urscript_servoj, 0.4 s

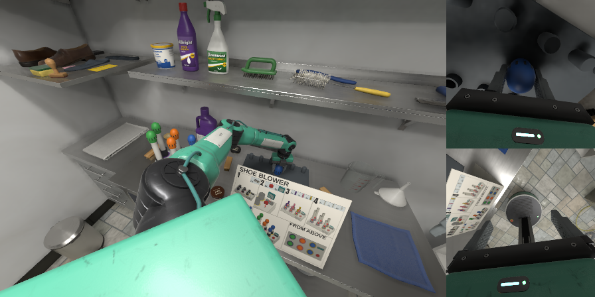R joints 111 25 -92 106 -70 92 -99, 500 -38 458, 0 0 -100, 0 -100 0, 110. L joints 65 48 -88 54 86 -66 64, 669 520 34, 0 0 -100, 85 -53 0, 48. Torso joints 855. Base. Head 65 40. Camera 93 79 756, 32 69 -65, 91 -42 0
servoj([1.9393, 0.4384, -1.5975, 1.8470, -1.2167, 1.6054, -1.7313]) # right
rq_move(0) # right
servoj([1.1264, 0.8416, -1.5325, 0.9366, 1.5064, -1.1523, 1.1092]) # left
rq_move(143) # left
set_torso([0.855])
set_base([0.000, 0.000, 0.0000])
set_head([1.1325, 0.7026])

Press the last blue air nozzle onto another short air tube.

servoj([1.9374, 0.4392, -1.5989, 1.8500, -1.2191, 1.6030, -1.7298]) # right
servoj([1.1562, 0.8617, -1.5518, 0.9753, 1.5069, -1.1664, 1.1401]) # left
rq_move(166) # left
set_torso([0.857])
set_base([0.000, 0.000, 0.0003])
